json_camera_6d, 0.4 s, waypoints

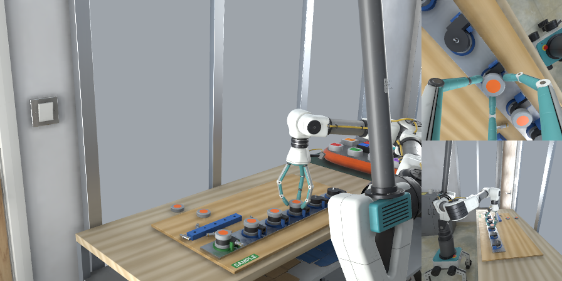R 301 218 1699, -2 97 23, -43 20 -88, 48, tips 0 -28 197, 28 18 200, -25 17 199. Base. Camera 742, 1 -96 -28
{"arm": {"position": [0.301, 0.218, 1.699], "rotation": [0.902, 0.114, -0.416, -0.431, 0.200, -0.880], "gripper": 0.048, "thumb": [0.000, -0.028, 0.197], "index": [0.028, 0.018, 0.200], "middle": [-0.025, 0.017, 0.199]}, "base": [0.000, 0.000, 0.000]}

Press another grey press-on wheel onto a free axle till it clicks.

{"arm": {"position": [0.269, 0.172, 1.692], "rotation": [0.895, 0.121, -0.430, -0.447, 0.209, -0.870], "gripper": 0.062, "thumb": [0.000, -0.037, 0.199], "index": [0.033, 0.019, 0.200], "middle": [-0.032, 0.019, 0.199]}, "base": [0.000, 0.000, 0.000]}
